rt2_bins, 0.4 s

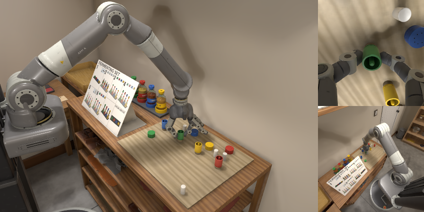R 667 -31 52, 4 -1 -100, 97 -22 4, 25, tips 0 -25 175, 30 121 160, 0 24 177, -30 118 163. Base. Camera 140 -897 796, 37 78 -50, 91 -42 1

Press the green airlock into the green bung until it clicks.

0 128 128 133 128 128 128 239 128 133 126 128 120 133 128 120 123 128 121 134 128 128 128
